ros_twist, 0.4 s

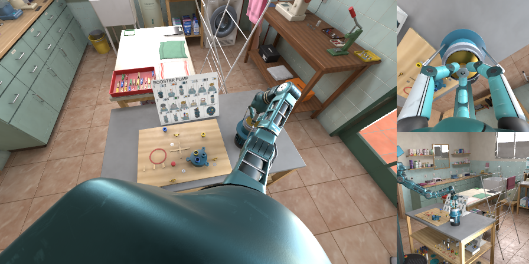R 651 69 244, -1 0 -100, -44 -90 0, 18, tips 0 -16 151, 14 8 152, -16 9 152. Base. Head 34 57. Camera 89 40 866, 45 31 -84, 56 -83 0

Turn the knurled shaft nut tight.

twist: {linear: {x: -0.001, y: 0.001, z: 0.000}, angular: {x: -0.01, y: -0.01, z: -1.77}}
gripper: {position: 0.003}
thumb: {thumb_x: 0.000, thumb_y: 0.000, thumb_z: 0.000}
index: {index_x: 0.000, index_y: 0.000, index_z: 0.000}
middle: {middle_x: 0.000, middle_y: 0.000, middle_z: 0.000}
cmd_vel: {linear: {x: 0.000, y: 0.000}, angular: {z: 0.000}}
head: {pan: 0.00, tilt: 0.00}
